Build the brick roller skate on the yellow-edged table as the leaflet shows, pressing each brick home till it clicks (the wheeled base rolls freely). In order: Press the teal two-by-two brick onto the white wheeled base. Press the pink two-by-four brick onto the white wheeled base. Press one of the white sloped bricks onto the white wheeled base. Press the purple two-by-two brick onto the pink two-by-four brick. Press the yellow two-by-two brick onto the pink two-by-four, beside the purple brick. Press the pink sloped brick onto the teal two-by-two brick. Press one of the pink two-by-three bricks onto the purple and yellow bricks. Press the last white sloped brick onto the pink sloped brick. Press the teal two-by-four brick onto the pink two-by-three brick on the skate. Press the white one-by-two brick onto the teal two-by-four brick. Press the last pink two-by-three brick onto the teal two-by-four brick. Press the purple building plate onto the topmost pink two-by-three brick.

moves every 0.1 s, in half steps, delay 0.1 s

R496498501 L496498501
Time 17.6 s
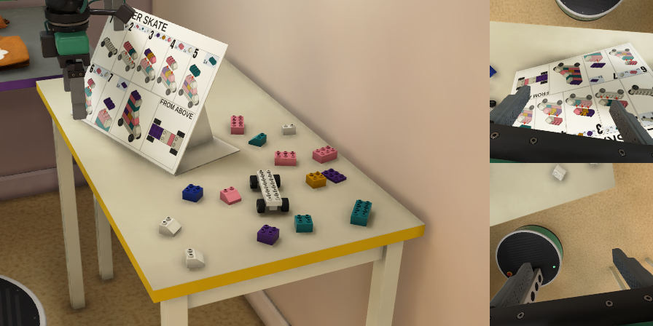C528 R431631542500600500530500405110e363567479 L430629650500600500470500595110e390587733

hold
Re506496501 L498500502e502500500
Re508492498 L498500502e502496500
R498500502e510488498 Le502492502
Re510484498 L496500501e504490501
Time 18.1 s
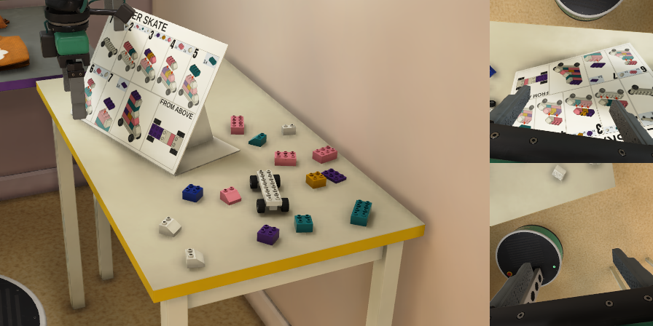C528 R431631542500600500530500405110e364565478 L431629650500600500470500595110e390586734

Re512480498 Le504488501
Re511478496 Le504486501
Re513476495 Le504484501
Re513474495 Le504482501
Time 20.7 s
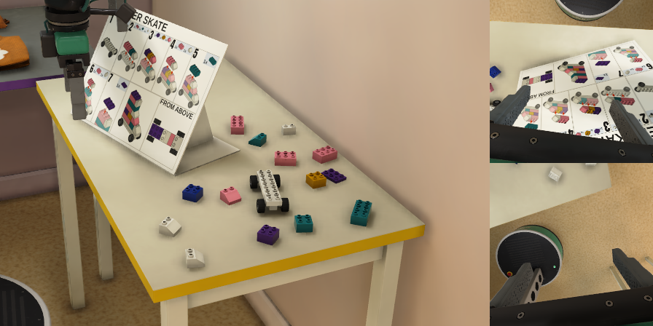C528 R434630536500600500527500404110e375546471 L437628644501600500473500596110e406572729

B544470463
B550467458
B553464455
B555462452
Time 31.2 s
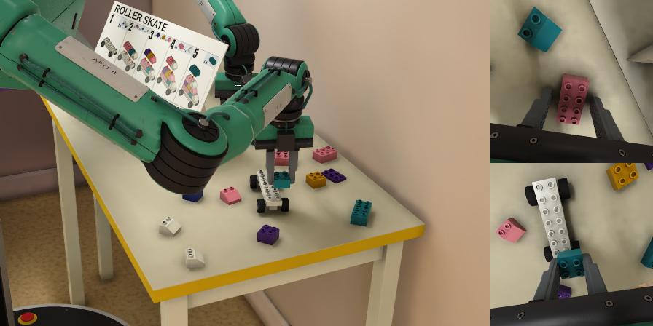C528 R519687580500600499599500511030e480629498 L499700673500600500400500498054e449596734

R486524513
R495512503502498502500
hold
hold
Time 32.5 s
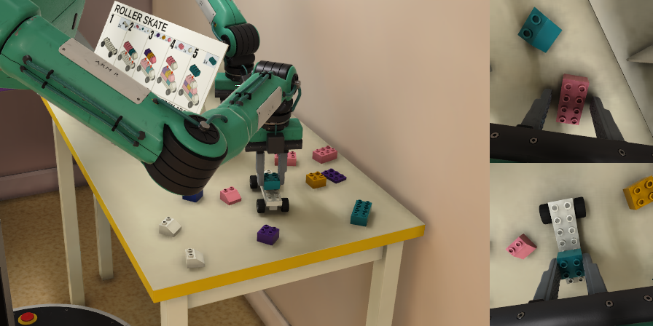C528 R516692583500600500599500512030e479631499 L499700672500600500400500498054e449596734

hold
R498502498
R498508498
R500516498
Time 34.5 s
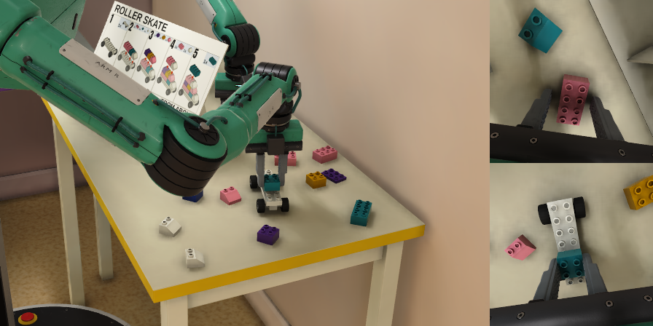C528 R516692583500600500599500512030e479631499 L499700672500600500400500498054e450596734

R500502498
R500504498
R498510498
R498516498
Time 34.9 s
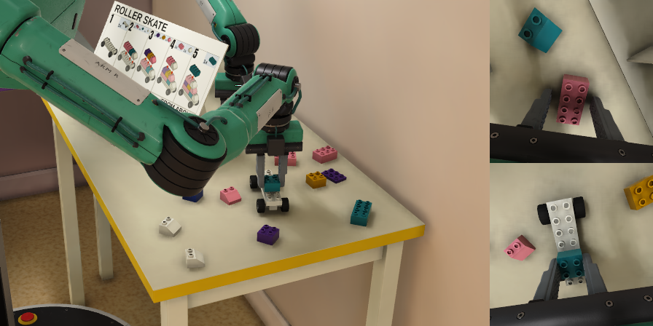C528 R516693583500600500599500512030e479631499 L499700672500600500400500498054e450596734

R498522498
R497528496
R499530494
hold
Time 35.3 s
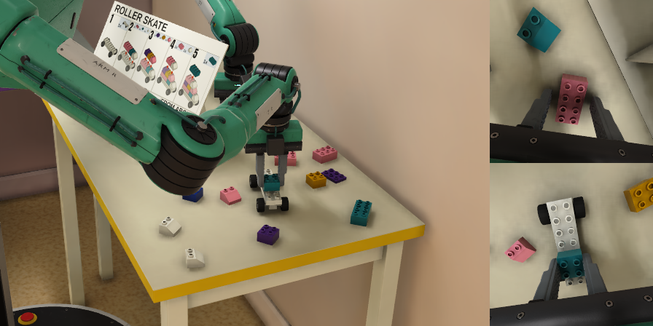C528 R516693584500600500599500512030e478631500 L499700672500600500400500498054e450596734

R498520492
R498512492
R497510495
R497510496
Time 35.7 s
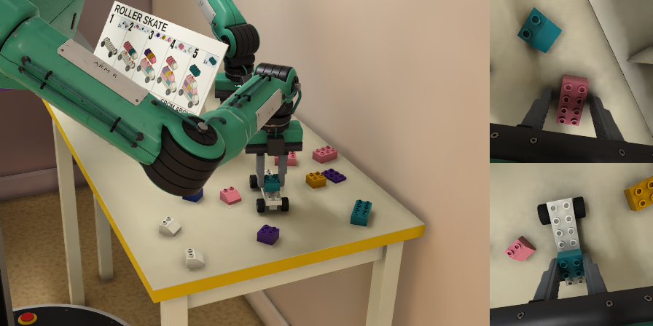C528 R516693584500600500599500512030e478632500 L499700672500600500400500498054e450596734

hold
hold
hold
R497502496
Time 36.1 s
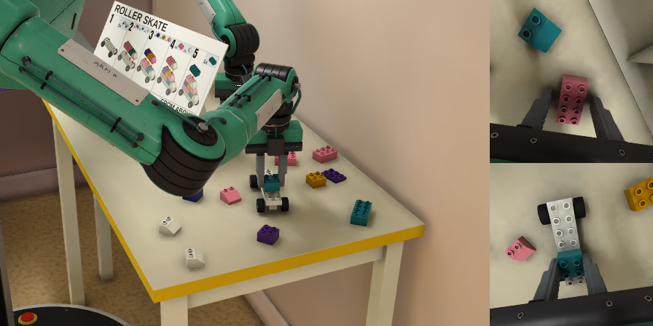C528 R516693584500600500599500512030e478632500 L499700672500600500400500498054e450596734

R497496496
R498494498
hold
hold
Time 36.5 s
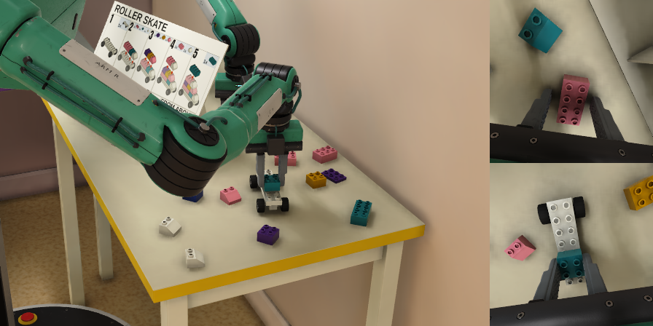C528 R516692584500600500599500513030e479631499 L499700672500600500400500498054e450596734

R498500498
R498502498
R498504498
R498510498
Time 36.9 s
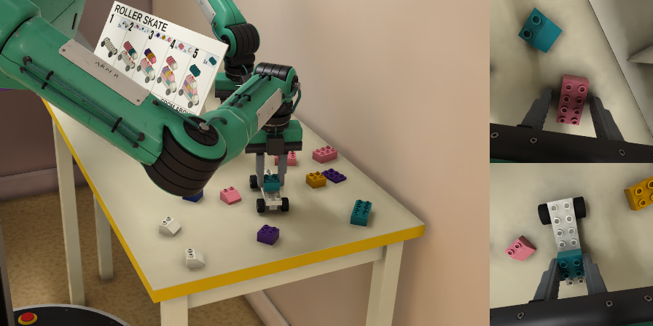C528 R516693584500600500599500513030e478632500 L499700672500600500400500498054e450596734

R498518498
R497524496
R497530496
R499532494498500500500
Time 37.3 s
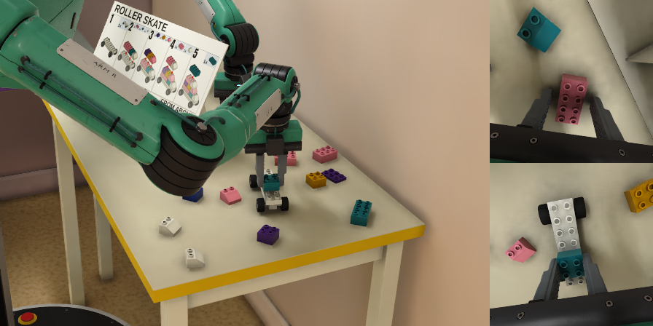C528 R516693584501600501599499513030e478632500 L499700672500600500400500498054e450596734

hold
R498522492
R498512492
hold
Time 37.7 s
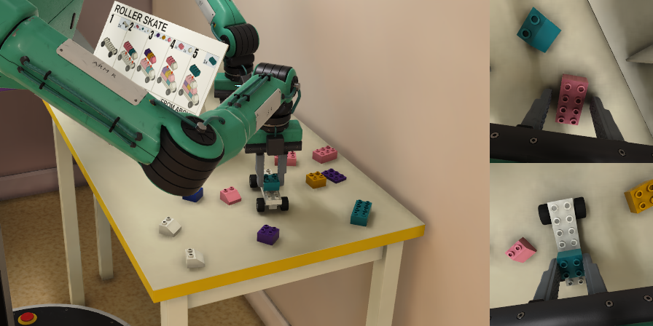C528 R516693584500600500599500513030e478632500 L499700672500600500400500498054e450596734

R497510495
hold
hold
hold
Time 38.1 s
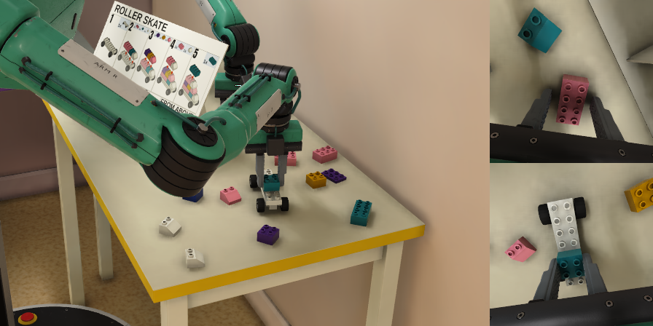C528 R516693584500600500599500513030e478632500 L499700672500600500400500498054e450596734

R497502496
R497496496
R498494498
hold
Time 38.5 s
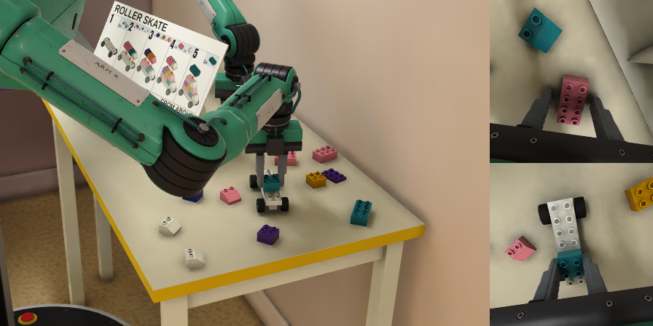C528 R516693584500600499599500513030e478632500 L499700672500600500400500498054e450596734

hold
R498500498
hold
R498504498
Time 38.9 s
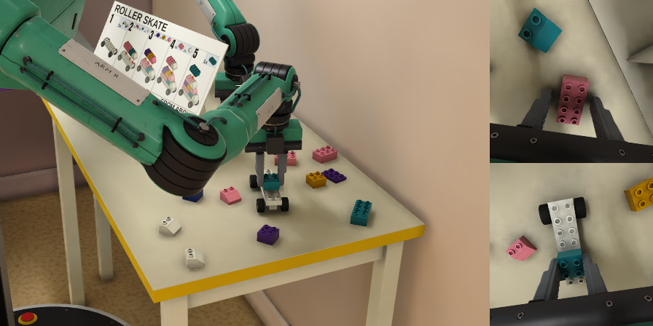C528 R516693584500600500599500513030e478632500 L499700672500600500400500498054e449596734

R498512498
R498518498
R497526496
R497534496
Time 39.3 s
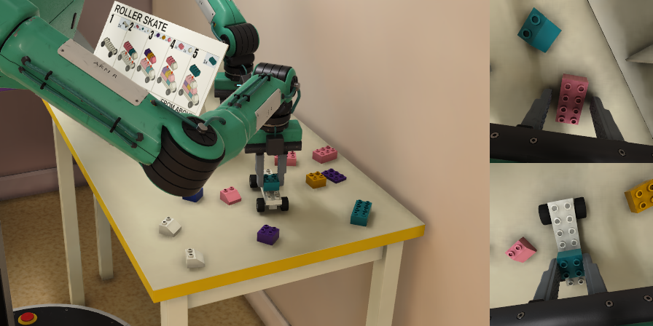C528 R516693584500600500599500513030e478632500 L499700672500600500400500498054e450596734

R499536494
R498534492e498506502
R498524490
R497504495
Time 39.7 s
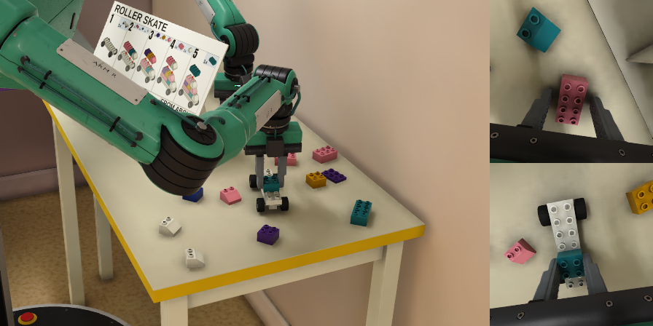C528 R516694584500600500599500513030e479632500 L499700672500600500400500498054e450596734

R497502495
hold
R497502496
hold
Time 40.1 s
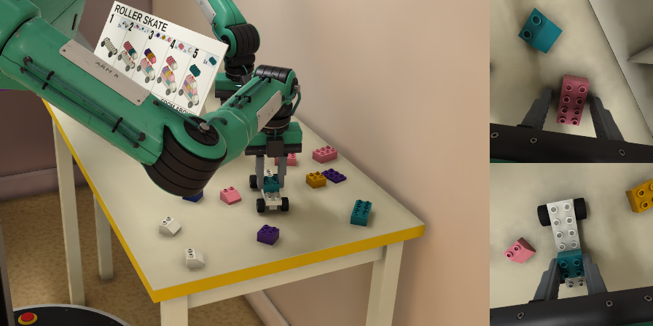C528 R516694584500600500599500513030e479632500 L499700672500600500400500498054e449596734

hold
R497502496500500500524 L498498498500500500460
L498498498500500500460
L498498498500500500460
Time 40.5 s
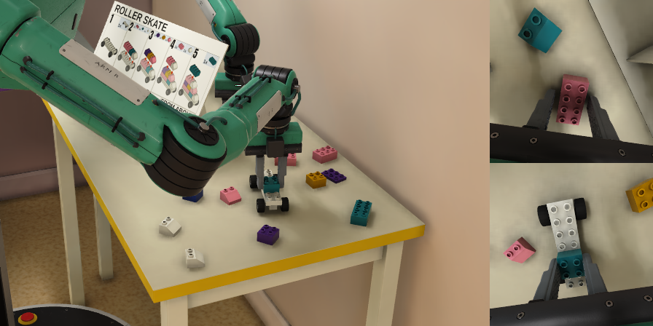C528 R516694584500600500599500513051e479631500 L499700672500600500400500498031e449596734

L498498498500500500490
R496498499 L500494498500500500490
R493476497500492500500 L501474496500498500490e502486502
R486452493500484500500 L504450489
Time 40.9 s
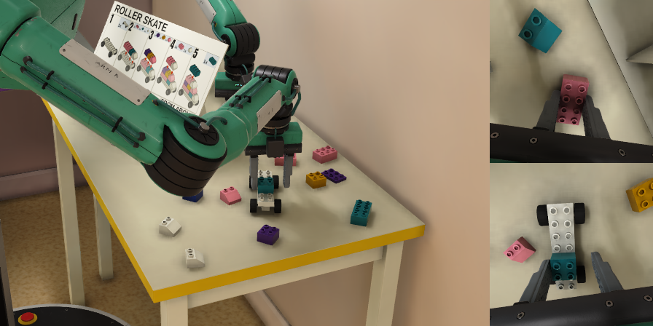C528 R516694584500600500599500513054e479631500 L499699672500600500400500498030e449596734

R465450478500474500500 L517442464500498500500
R440466465500468500500 L534450436502496500500
R428484455500464500500 L544466416
R425494454500464500500 L547478409500496500500
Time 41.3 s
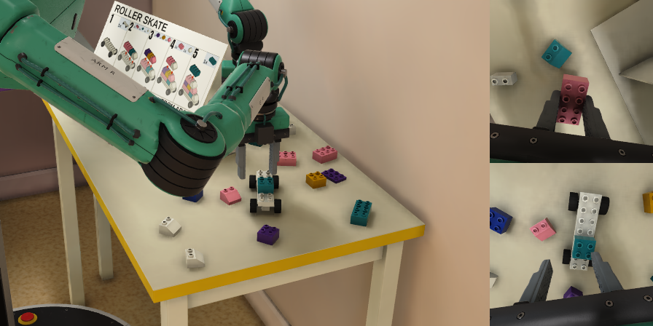C528 R505685578500600500593500536054e478628489 L506688661500600501400500496030e458594730

R424502456498464500500 L543486410
R422504458498464500500 L539488409500496498500e575514438
R422508456500462500500 L532490406500496498500e573512434
R424510456500462500500 L525488399e571510429
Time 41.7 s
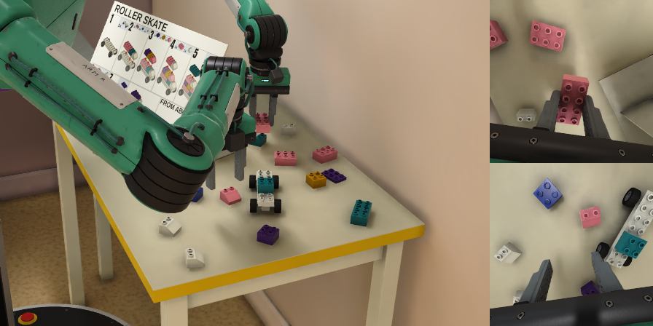C528 R490686569501600500580500560054e473627478 L515686641500600500400500493030e473597718

R426512456500464500500 L514488397500496500500e564514430
R426512456500464500500 L506488399
R426518458500464500500 L498490400500496500500
R429524461500464500500 L492490398500496498500
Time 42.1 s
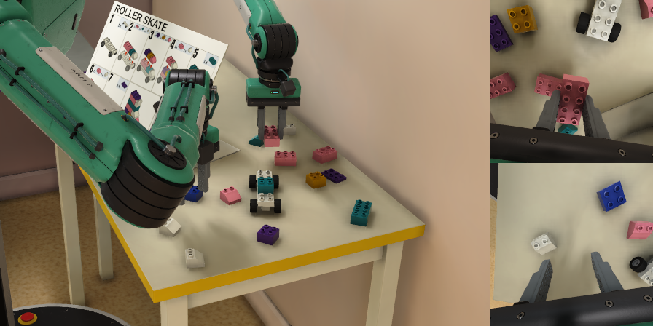C528 R474689559501600500560499580054e467626468 L517683619500600500400500490030e486600702

R449528471498464500500 L488492400500496498500
R473528485498466500500 L487496403
R489520494500478502500 L489504425500496500500
L492512451e521510451
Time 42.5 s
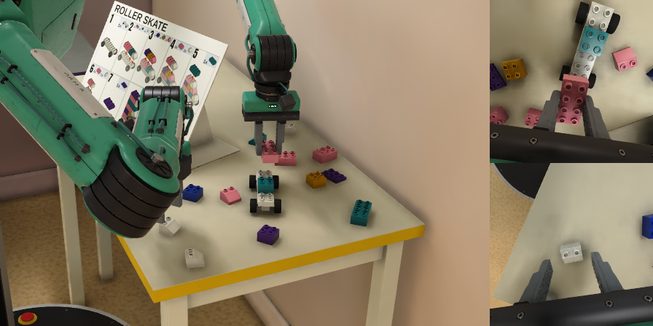C528 R467694555500600500541500591054e464627464 L515683600500600501401500488030e494604687

R498500500500500500500 L495508476
L496502493
L498498500
hold
